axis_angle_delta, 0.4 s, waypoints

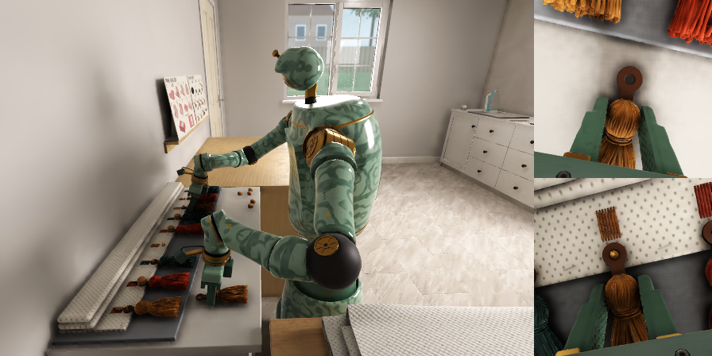R 557 -140 810, 34 -1 -94, -2 -100 0, 29. L 401 345 797, 16 -1 -99, -3 -100 1, 29. Base. Camera 272 896 1350, -4 -93 -37, -100 4 -1

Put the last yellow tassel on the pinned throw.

right position: 0.0 0.0 0.4; gripper: 4.3
left position: 0.0 0.0 0.7; rotation: 0.15 -0.44 0.88 0.1; gripper: 0.0
